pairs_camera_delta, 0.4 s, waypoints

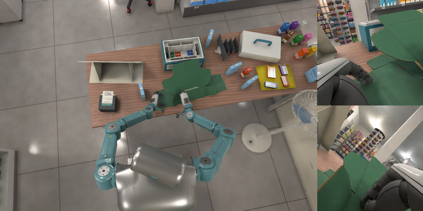R 169 -84 1541, -11 -33 94, -14 -93 -35, 0, tips 11 45 122, 21 45 124, 4 52 126. L 24 -41 1565, 51 7 86, 18 96 -19, 63, tips 25 -13 124, 21 -89 126, 6 -94 124. Base. Camera 2278, 0 -30 -96

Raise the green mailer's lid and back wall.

R: position x=+13 y=+21 z=-42 rotation rx=+10.0 ry=-2.6 rz=-1.6 thumb thumb_x=+5 thumb_y=+10 thumb_z=-4 index index_x=-1 index_y=-6 index_z=-3 middle middle_x=+1 middle_y=-6 middle_z=-3 | L: position x=+0 y=+11 z=+16 rotation rx=-1.8 ry=-0.4 rz=+0.6 grip=+5 thumb thumb_x=-10 thumb_y=+7 thumb_z=+0 index index_x=+0 index_y=+0 index_z=+0 middle middle_x=-2 middle_y=+5 middle_z=+2 | base forward=+0 left=+0 turn_left=+0.0
